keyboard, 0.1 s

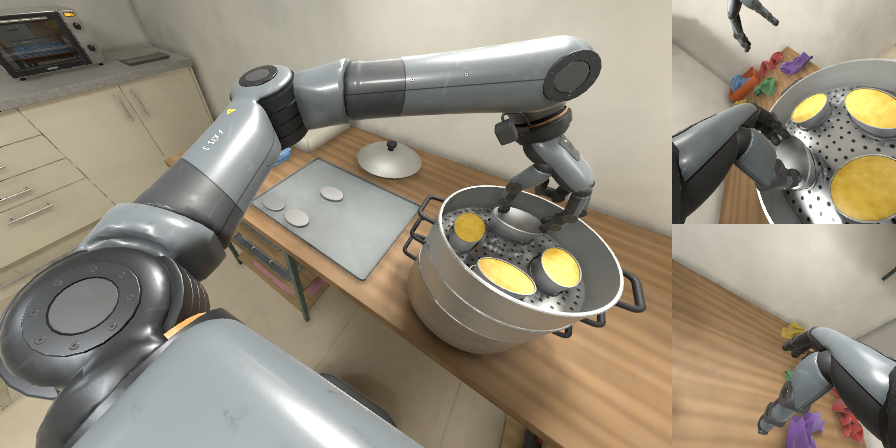R 557 195 9, 1 100 1, 82 -1 58, 96, tips 17 -13 122, 29 106 123, 6 107 125, -18 107 121. L 337 285 272, 1 100 0, -82 1 57, 49, tips 16 -14 123, 26 -79 125, 6 -79 125, -13 -40 67. Base. Camera 505, 0 75 66, 100 0 0

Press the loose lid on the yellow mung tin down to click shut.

L> r11 w1 x1
